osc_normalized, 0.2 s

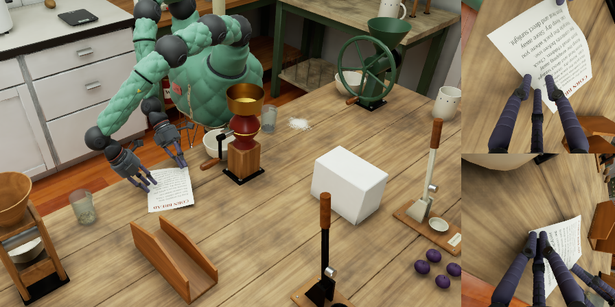R 405 336 17, -1 77 -64, -1 64 77, 6. L 558 356 23, -45 28 -85, -72 44 53, 28. Camera 978 1318 958, -49 -61 -62, -78 63 0

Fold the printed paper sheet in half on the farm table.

[0.000, 0.000, 0.000, 0.000, 0.000, 0.000, 0.84, -0.015, 0.013, 0.017, 0.000, 0.000, 0.000, 0.45]
